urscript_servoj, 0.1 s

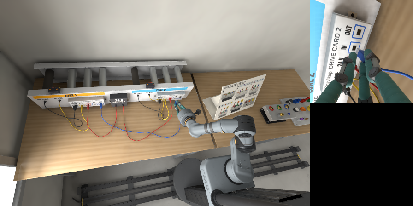R joints 20 -93 31 114 -99 63 -30, 551 277 76, 84 1 -55, -26 -87 -42, 19. Torso joints 654. Base. Camera 119 667 1004, 43 -21 -88, -15 -98 16
servoj([0.3478, -1.6318, 0.5436, 1.9895, -1.7312, 1.0946, -0.5150])
rq_move(218)
set_torso([0.654])
set_base([0.000, 0.000, 0.0000])

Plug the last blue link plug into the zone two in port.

servoj([0.3529, -1.6196, 0.5500, 1.9797, -1.7430, 1.0836, -0.5136])
rq_move(255)
set_base([0.000, 0.000, -0.0003])
